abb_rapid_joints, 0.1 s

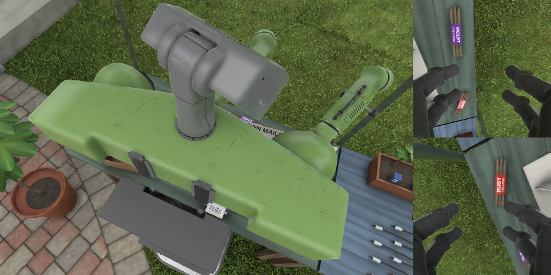R joints 22 19 56 44 57 -144 -123, 588 -407 271, 14 -5 -99, -91 38 -15, 56, tips 18 -36 147, 18 36 147, -18 35 147, -18 -35 147. L joints -26 19 54 51 52 -137 -105, 597 -51 297, 26 -13 -96, 96 -2 27, 56, tips 18 36 146, 18 -36 147, -18 -36 147, -18 36 147. Torso joints 842. Base. Camera -159 -93 1079, 45 17 -88, 40 -91 3
T_ROB_R: MoveAbsJ [22.5,19.1,56.1,44.4,57.3,-144.0,-122.7], vmax, fine, tool0;
T_ROB_R: g_MoveTo 55.6;
T_ROB_R: Set_thumb [18.4,-36.0,146.6];
T_ROB_R: Set_index [18.4,35.6,147.2];
T_ROB_R: Set_middle [-18.4,35.4,147.1];
T_ROB_R: Set_ring [-18.4,-35.5,146.8];
T_ROB_L: MoveAbsJ [-25.6,19.0,54.4,50.8,52.0,-136.8,-104.8], vmax, fine, tool0;
T_ROB_L: g_MoveTo 55.8;
T_ROB_L: Set_thumb [18.4,36.1,146.4];
T_ROB_L: Set_index [18.4,-35.7,146.5];
T_ROB_L: Set_middle [-18.4,-35.7,146.6];
T_ROB_L: Set_ring [-18.4,35.8,146.8];
Set_torso [842.4];
Set_base [0.0,0.0,0.0];

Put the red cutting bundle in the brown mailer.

T_ROB_R: MoveAbsJ [21.5,21.3,52.0,39.0,57.1,-144.2,-122.2], vmax, fine, tool0;
T_ROB_R: g_MoveTo 55.9;
T_ROB_R: Set_thumb [18.4,-36.4,146.6];
T_ROB_R: Set_index [18.4,36.0,147.2];
T_ROB_R: Set_middle [-18.4,35.8,147.1];
T_ROB_R: Set_ring [-18.4,-35.8,146.9];
T_ROB_L: MoveAbsJ [-24.9,21.0,50.0,45.2,52.0,-136.9,-105.7], vmax, fine, tool0;
T_ROB_L: g_MoveTo 56.1;
T_ROB_L: Set_thumb [18.4,36.4,146.5];
T_ROB_L: Set_index [18.4,-36.0,146.6];
T_ROB_L: Set_middle [-18.4,-36.0,146.6];
Set_base [0.1,-0.1,0.0];
